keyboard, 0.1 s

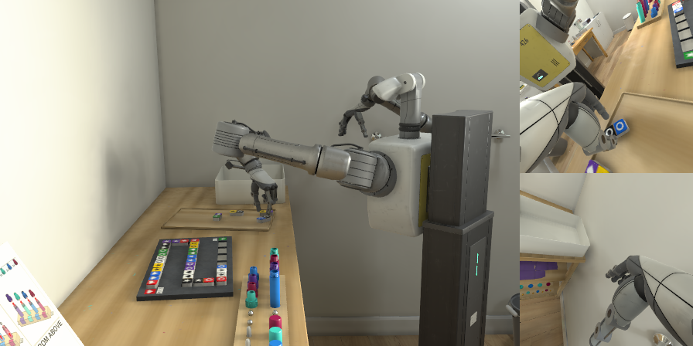R 403 289 2190, 0 100 0, -72 0 70, 104, tips 9 -10 133, 25 112 135, 7 113 135, -11 113 131. L 1 499 1749, 0 100 0, -70 0 72, 20, tips 14 -25 134, 17 -76 135, 7 -47 80, -11 -43 71. Base. Camera 1349, 0 20 98, 100 2 0

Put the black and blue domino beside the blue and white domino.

L> f5 x1
